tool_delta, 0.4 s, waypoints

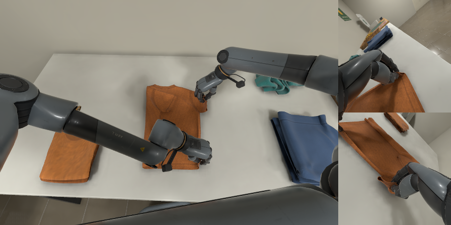R 165 592 474, 11 99 1, -99 11 -8, 0, tips 16 45 120, 25 58 124, 6 58 123, -13 53 121. L 110 609 194, 11 99 -2, -99 11 1, 0, tips 17 -45 122, 24 -57 124, 6 -55 124, -13 -51 121. Base. Head -9 56. Camera 1440, 0 83 56, 100 0 0

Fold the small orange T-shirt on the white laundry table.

R497525476512499497500t505522488i498482492m500493497r500500500 L500508490510500500500t504474486i498519492m500509496r500500500 E500499
